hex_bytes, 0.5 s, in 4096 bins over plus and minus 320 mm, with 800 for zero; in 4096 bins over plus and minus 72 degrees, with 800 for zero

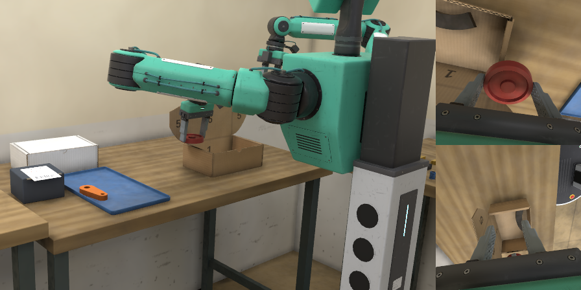R 196 287 2002, -14 98 -11, 66 1 -75, 44. L -63 445 1798, -11 99 10, -71 -1 -70, 77. Base. Camera 571, 1 25 97, 100 -5 0

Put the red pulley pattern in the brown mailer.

8058008008008008009997ED4E481C81380485264A800800800
